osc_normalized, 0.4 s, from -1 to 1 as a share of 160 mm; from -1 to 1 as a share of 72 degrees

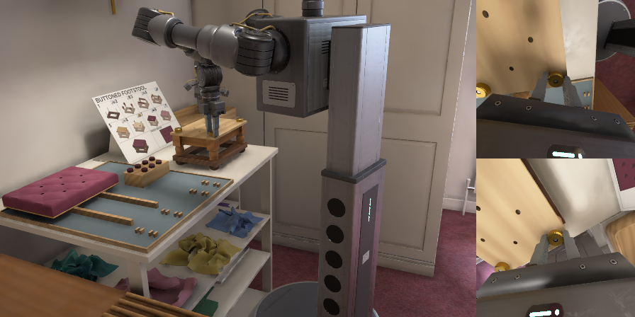R 613 -80 148, 0 0 -100, 100 -10 0, 28. L 407 98 149, 0 0 -100, -99 14 0, 29. Base. Camera -684 1167 575, 63 -70 -33, -75 -66 -3

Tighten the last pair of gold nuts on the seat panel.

[-0.002, 0.000, -0.001, -0.002, 0.001, -0.659, 0.70, 0.000, 0.000, 0.000, 0.000, 0.000, -0.658, 0.69, 0.000, 0.000, 0.000]
